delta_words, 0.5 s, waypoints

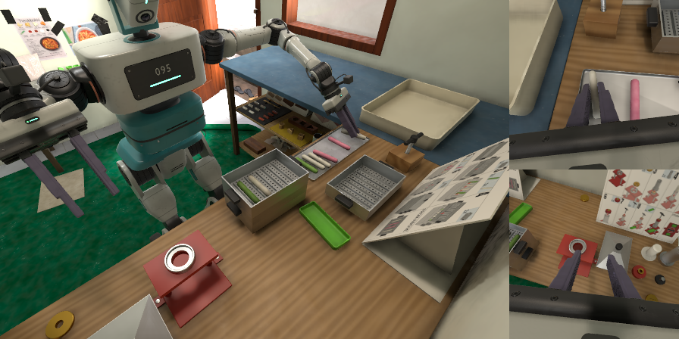R -289 329 288, 51 74 -43, -64 0 -77, 52. L 366 571 811, 53 76 -38, -58 0 -81, 16. Base. Camera 600, -2 68 73, 100 3 0

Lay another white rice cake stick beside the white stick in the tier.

R right 0 L left 59 up 56 near 54 cw 3 close 1 B500500500
